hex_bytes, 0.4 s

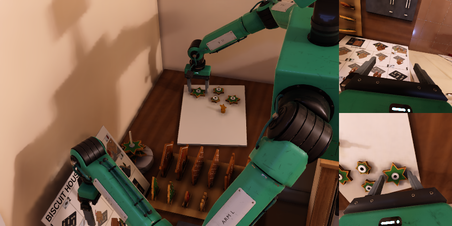R 55 1297 1723, 0 100 -1, -97 0 23, 67. L -259 1058 874, 0 100 0, -32 0 -95, 110. Base. Camera 1329, -4 64 77, 100 6 0

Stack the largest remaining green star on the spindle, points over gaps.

7FD7FE8547FE7EF802708800800800800800800000800800800
